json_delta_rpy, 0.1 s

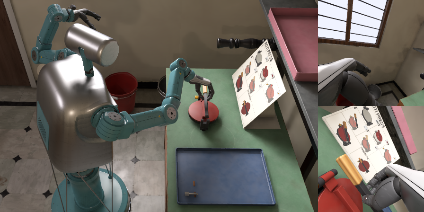R 668 -110 879, 3 -38 -92, 84 -49 23, 11, tips 15 34 124, 21 60 125, 4 60 125. L 319 444 1113, 67 -45 -59, -54 -84 3, 96, tips 15 12 123, 21 -106 124, 4 -106 125. Base. Camera -178 -1131 2115, 35 62 -71, 88 -48 1

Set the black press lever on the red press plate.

{"right": {"position": {"x": 0.7, "y": 2.5, "z": -5.5}, "rotation": {"roll": 0.2, "pitch": -0.2, "yaw": -0.4}, "grip": 0.00}}
